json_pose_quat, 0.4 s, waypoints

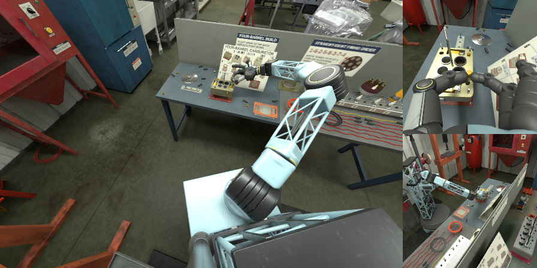R 898 -255 969, 45 76 -46, 87 -50 3, 4, tips 0 -16 158, 30 106 171, 0 11 160, -30 106 171. Base. Camera 24 188 1615, 53 -12 -84, -22 -98 0
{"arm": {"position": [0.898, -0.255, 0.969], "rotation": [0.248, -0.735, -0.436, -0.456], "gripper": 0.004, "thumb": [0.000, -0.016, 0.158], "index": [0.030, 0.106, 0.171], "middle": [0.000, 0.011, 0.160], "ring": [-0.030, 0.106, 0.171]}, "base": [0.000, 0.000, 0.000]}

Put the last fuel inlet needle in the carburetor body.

{"arm": {"position": [0.896, -0.256, 0.957], "gripper": 0.000, "thumb": [0.000, -0.014, 0.156], "index": [0.030, 0.106, 0.170], "middle": [0.000, 0.007, 0.158], "ring": [-0.030, 0.106, 0.170]}}
